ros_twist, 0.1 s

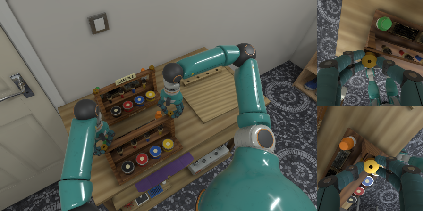R 424 -257 184, 0 -1 -100, -99 -16 0, 18, tips 0 -18 145, 12 16 146, -12 17 146. L 573 12 182, -1 -1 -100, -25 -97 1, 19, tips 0 19 145, 12 -17 146, -12 -16 146. Base. Camera 198 233 924, 31 -53 -79, -87 -49 -1

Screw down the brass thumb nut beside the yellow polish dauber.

right_twist: {linear: {x: 0.000, y: 0.000, z: 0.000}, angular: {x: -0.01, y: 0.00, z: -2.25}}
right_gripper: {position: 0.003}
right_thumb: {thumb_x: 0.000, thumb_y: -0.009, thumb_z: 0.010}
right_index: {index_x: 0.000, index_y: 0.018, index_z: 0.001}
right_middle: {middle_x: 0.000, middle_y: 0.000, middle_z: 0.000}
left_twist: {linear: {x: 0.004, y: 0.000, z: -0.001}, angular: {x: -0.06, y: -0.06, z: -2.18}}
left_gripper: {position: 0.004}
left_thumb: {thumb_x: 0.000, thumb_y: 0.000, thumb_z: 0.000}
left_index: {index_x: 0.000, index_y: 0.000, index_z: 0.000}
left_middle: {middle_x: 0.000, middle_y: 0.000, middle_z: 0.000}
cmd_vel: {linear: {x: 0.000, y: 0.000}, angular: {z: 0.00}}
